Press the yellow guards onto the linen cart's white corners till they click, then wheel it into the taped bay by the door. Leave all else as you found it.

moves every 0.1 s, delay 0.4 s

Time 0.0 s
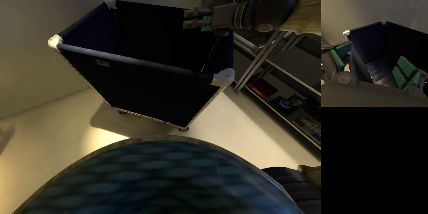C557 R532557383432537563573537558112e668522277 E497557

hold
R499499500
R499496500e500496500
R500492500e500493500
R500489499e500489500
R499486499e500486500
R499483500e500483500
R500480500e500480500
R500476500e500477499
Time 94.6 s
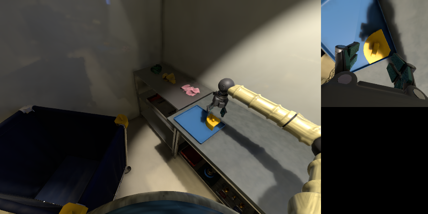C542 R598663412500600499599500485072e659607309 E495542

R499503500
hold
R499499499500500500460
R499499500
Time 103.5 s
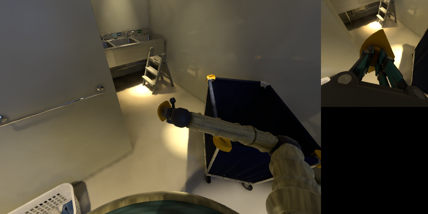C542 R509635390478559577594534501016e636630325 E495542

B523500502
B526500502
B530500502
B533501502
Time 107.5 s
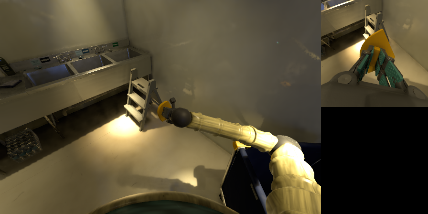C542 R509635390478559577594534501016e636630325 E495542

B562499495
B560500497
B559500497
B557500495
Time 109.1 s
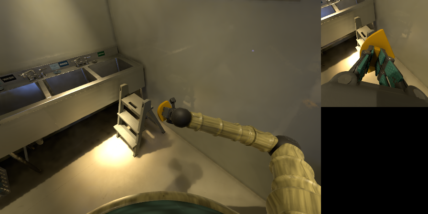C542 R509635390478560577594534501016e636630324 E495542

B521500498
B518500499
B514500499
B511500499
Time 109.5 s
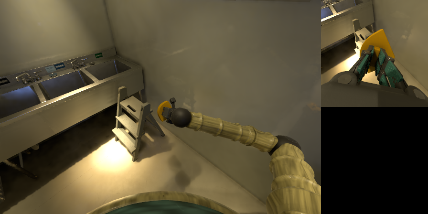C542 R509635390478560577594534501016e636630324 E495542

B508500500
B505500500
hold
hold
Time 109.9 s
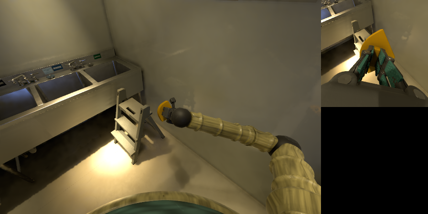C542 R509635390478560577594534501016e636630324 E495542

hold
hold
hold
B500500499
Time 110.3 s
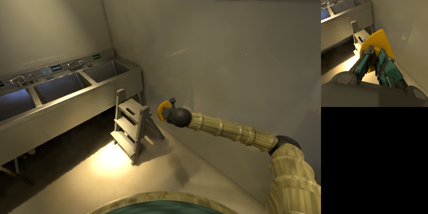C542 R509635390478560577594534501016e636630324 E495542

B502500494
B504500486
B506500476
R501500500 B509500467
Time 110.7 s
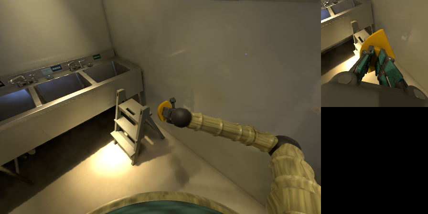C542 R509635390478560577594534501016e636630324 E495542

B511500459
R501499500 B513499452
B515499445
B517499439
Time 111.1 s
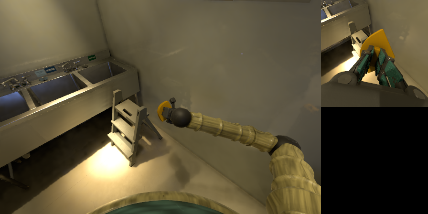C542 R509635390478560577594534501016e637630324 E495542

B519499434
R500500499 B520499428
B521499424
R501499499 B522498422
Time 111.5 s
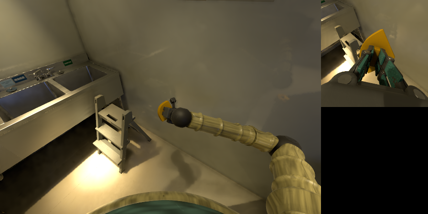C542 R509635390478559577594534501016e637630324 E495542

B522498420
B522498421
B522498422
B521498423
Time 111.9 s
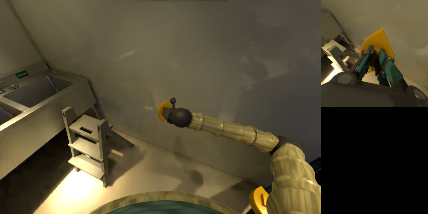C542 R509635390478560577594534501016e637630324 E495542

B521498425
B520498430
B519499433
B517499439
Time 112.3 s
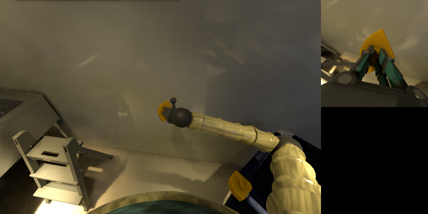C542 R510635390478560577594534501016e637630324 E495542

B515499444
R499499499 B513499450
B511499458
R498500500 B509499467
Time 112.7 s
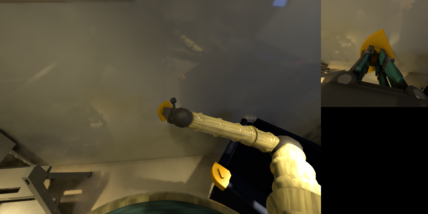C542 R510635390478560577594534501016e637630324 E495542

B507499475
B505499483
R498499499
hold
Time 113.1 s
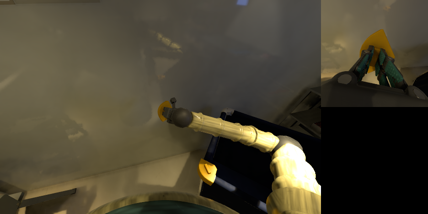C542 R509635390478559577594534501016e637630324 E495542

hold
hold
R500499500
hold
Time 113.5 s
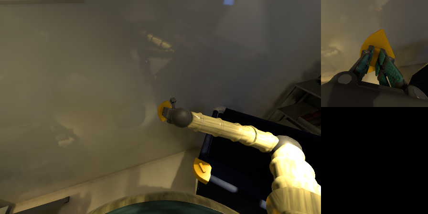C542 R509635390478559577594534501016e636630324 E495542

hold
R512501509500503501500 B500500500
R527503519500507503500
R540504527501510505500
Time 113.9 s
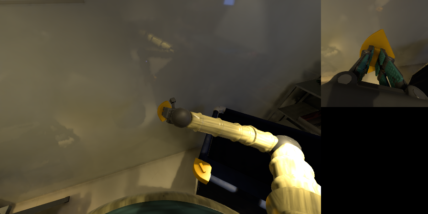C542 R509635390478559577594534501016e636630324 E495542

R548504532501512505500e523495478
R551505533501513505500e522495477
R552504532501514505500e521493479
R554503530502513505500e519492479
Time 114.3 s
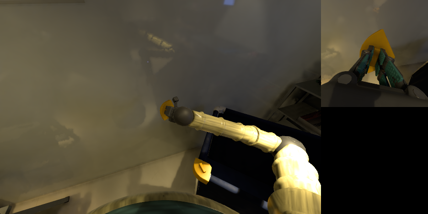C542 R515636394481559578593536496016e640629322 E495542

R555502529502513505500e519488481
R556501527502513505500e521476484
R557501525501513504500
R558502522499513504500
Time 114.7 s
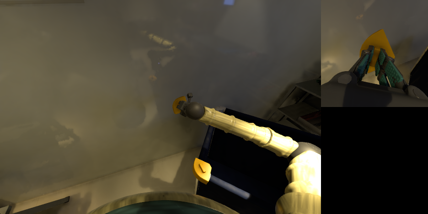C542 R537638408491557581587544478016e650626312 E495542

R559504519496513505500
R559507516491512506500e512487487
R559510513486512507500e510487490
R558514511482513508500e506489496
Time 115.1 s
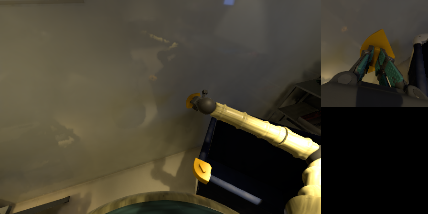C542 R563639420503555583578550463016e659618304 E495542

R558516509479513508500e502491501
R558518508475512509500e498493507
R557520507473512510500e493497514
R556521505471512510500e488500521
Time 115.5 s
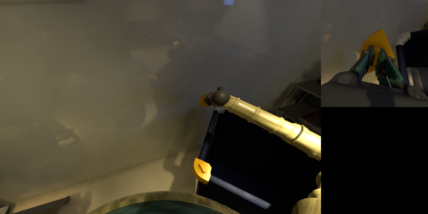C542 R592643428513570571562550439016e665610298 E495542

R553521504471511510500
R543518503475509509500e483495529
R531513501481507506500e485493525
R516505500490504502500e491496515
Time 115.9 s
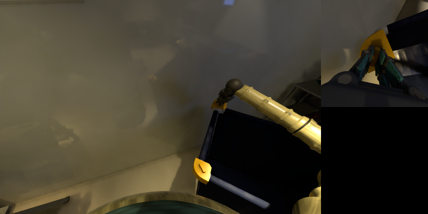C542 R616651431512590541544532416016e663608301 E495542

R504501499497501500500
hold
hold
hold
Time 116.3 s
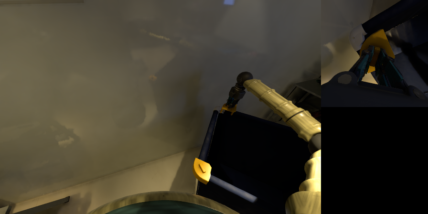C542 R635660432500600503529503404016e657607312 E495542

R499499500
R497499505
R494500514
R490501524
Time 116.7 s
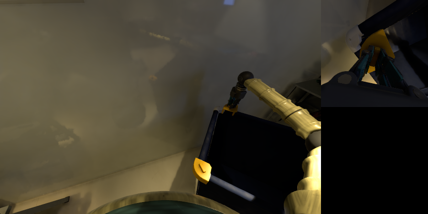C542 R637660432500600500528500404016e656607313 E495542

R488502531
R488503533500500499500
R488502534
R489507530
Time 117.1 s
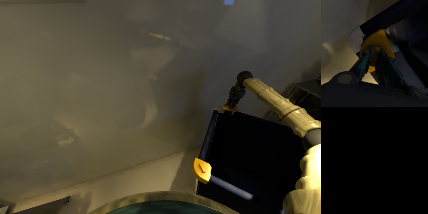C542 R636660435500600500528500404016e654607316 E495542

R491515522
R495520513e483509513
R499522505e491511503
R499517500e497508500
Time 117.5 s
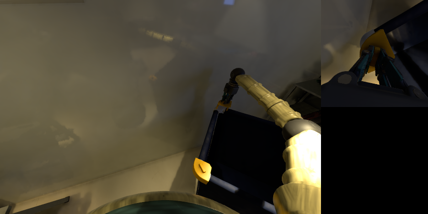C542 R631662449500600499528499404016e642607330 E495542

R499506499
hold
hold
hold
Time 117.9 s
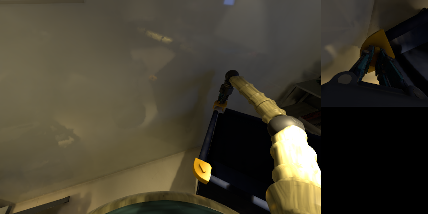C542 R629671456500600499528499404016e634610336 E495542

hold
hold
R500498499
hold
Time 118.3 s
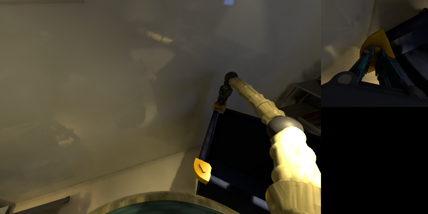C542 R629673456500600500528500404016e634611336 E495542

hold
hold
R499506500500499500500
R499512500
R499512500
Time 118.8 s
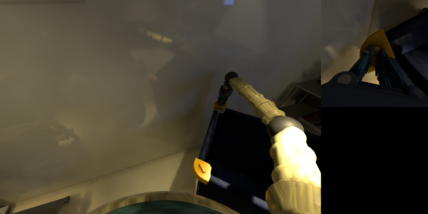C542 R630673456500600500528500404016e634611336 E495542

R500509500
R499507499
R498507499
R499509500
R499514500
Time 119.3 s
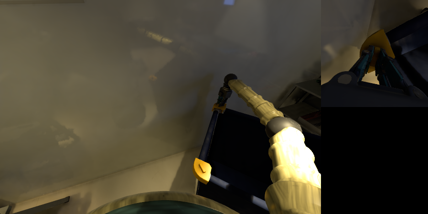C542 R630677456500600500528500404016e633612336 E495542

R499520500
R499525500
R499526500
hold
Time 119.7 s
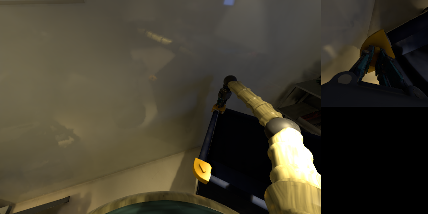C542 R630680457500600500529500404016e632613337 E495542

hold
hold
hold
R500511501
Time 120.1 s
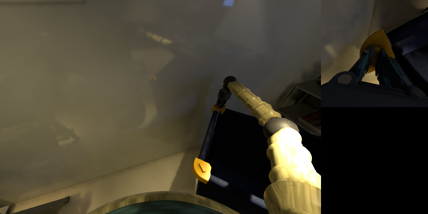C542 R630680458500600501529501404016e632614338 E495542

R500498501
R499495501
R499494501
hold
hold
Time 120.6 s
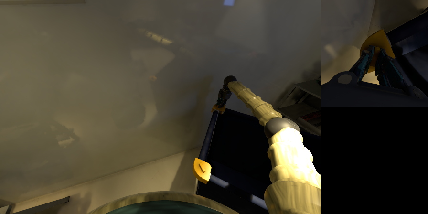C542 R630680456500600500528500404016e632613337 E495542

R499495500500500500529
hold
R499495500
hold
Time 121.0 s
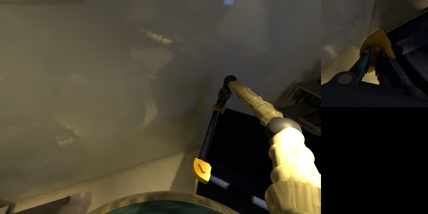C542 R630680456500600500528500404016e633613335 E495542

R499498500
R499484500e501498500
R496469499501499499503
R480466497507496498500
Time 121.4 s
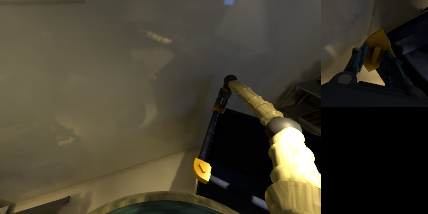C542 R630678456500600500528500404045e633612336 E495542

R463472494514494496506
R450480493520491495500
R441485493523489494503e524509472
R437489492524488494500e517512477
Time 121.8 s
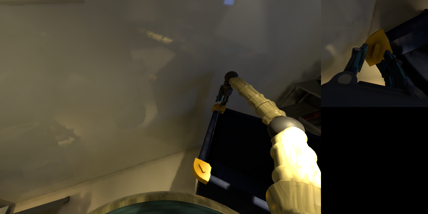C542 R628670456501600503530502405048e634611335 E495542

R435489492525488495503e512510483
R436488490524488495500e508509487
R436489489522488495503e503510492
R437490487520488495500e498513496
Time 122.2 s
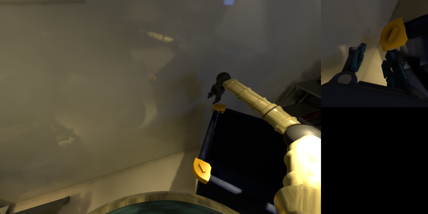C542 R605661454508594533544527414054e645612325 E495542

R437490484518487495504e496514498
R438490481515487495500e493513501
R438491479513487496503e491512504
R439492477511487496500e489511506
